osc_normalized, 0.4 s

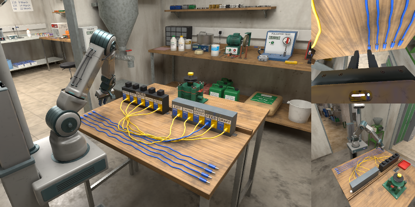R 430 360 91, -4 49 -87, -100 -6 1, 22. Base. Camera -186 -860 664, 61 68 -41, 73 -68 -4

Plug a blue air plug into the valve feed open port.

[-0.162, 0.382, -0.177, 0.008, 0.003, 0.126, 0.59, 0.000, 0.000, 0.000]
